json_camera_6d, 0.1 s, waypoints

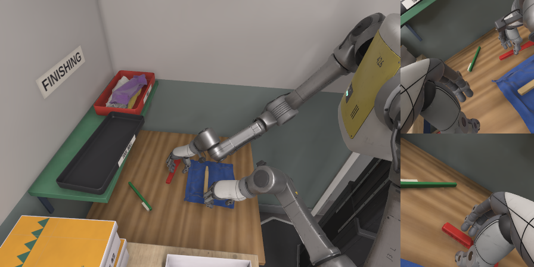R -101 168 1050, -12 78 61, -98 -20 7, 35, tips 14 25 134, 25 76 135, 7 77 135, -11 77 131. L 72 240 822, -9 67 74, 98 18 -3, 39, tips 14 -23 135, 25 -78 136, 7 -78 135, -12 -79 131. Base. Camera 885, 4 -75 -66
{"right": {"position": [-0.101, 0.168, 1.050], "rotation": [-0.176, 0.590, -0.788, -0.977, -0.202, 0.067], "gripper": 0.035, "thumb": [0.014, 0.025, 0.134], "index": [0.025, 0.076, 0.135], "middle": [0.007, 0.077, 0.135], "ring": [-0.011, 0.077, 0.131]}, "left": {"position": [0.072, 0.240, 0.822], "rotation": [0.153, -0.720, 0.677, 0.984, 0.176, -0.035], "gripper": 0.039, "thumb": [0.014, -0.023, 0.135], "index": [0.025, -0.078, 0.136], "middle": [0.007, -0.078, 0.135], "ring": [-0.012, -0.079, 0.131]}, "base": [0.000, 0.000, 0.000]}

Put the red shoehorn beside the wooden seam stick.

{"right": {"position": [-0.130, 0.173, 1.056], "rotation": [-0.171, 0.594, -0.786, -0.977, -0.203, 0.060], "gripper": 0.035, "thumb": [0.015, 0.026, 0.134], "index": [0.025, 0.076, 0.135], "middle": [0.006, 0.075, 0.135], "ring": [-0.011, 0.076, 0.131]}, "left": {"position": [0.072, 0.240, 0.822], "rotation": [0.153, -0.720, 0.676, 0.984, 0.176, -0.035], "gripper": 0.038, "thumb": [0.014, -0.023, 0.135], "index": [0.025, -0.078, 0.136], "middle": [0.007, -0.078, 0.135], "ring": [-0.012, -0.079, 0.131]}, "base": [0.001, 0.000, -0.001]}
